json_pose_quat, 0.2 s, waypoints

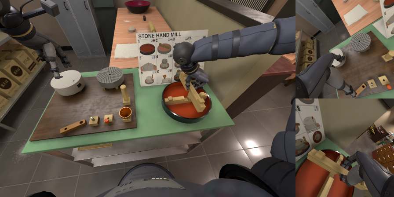R 480 -278 137, 0 0 -100, 4 -100 0, 18, tips 15 29 124, 23 61 126, 6 62 125, -10 43 56, -22 42 51. L 500 271 276, -26 -4 -97, -95 -16 26, 96, tips 15 12 123, 23 -106 124, 6 -106 125, -10 -40 66, -21 -39 60. Base. Head -7 52. Camera 125 -9 527, 62 -7 -78, -12 -99 0
{"right": {"position": [0.480, -0.278, 0.137], "rotation": [0.000, 1.000, 0.020, 0.001], "gripper": 0.018, "thumb": [0.015, 0.029, 0.124], "index": [0.023, 0.061, 0.126], "middle": [0.006, 0.062, 0.125], "ring": [-0.010, 0.043, 0.056], "little": [-0.022, 0.042, 0.051]}, "left": {"position": [0.500, 0.271, 0.276], "rotation": [0.101, 0.759, -0.638, -0.084], "gripper": 0.096, "thumb": [0.015, 0.012, 0.123], "index": [0.023, -0.106, 0.124], "middle": [0.006, -0.106, 0.125], "ring": [-0.010, -0.040, 0.066], "little": [-0.021, -0.039, 0.060]}, "base": [0.000, 0.000, 0.000], "head": [-0.120, 0.902]}

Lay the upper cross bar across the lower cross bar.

{"right": {"position": [0.481, -0.277, 0.122], "gripper": 0.003, "thumb": [0.018, 0.046, 0.119], "index": [0.022, 0.051, 0.122], "middle": [0.005, 0.054, 0.122]}, "left": {"middle": [0.005, -0.106, 0.125]}, "base": [0.000, 0.000, -0.001]}
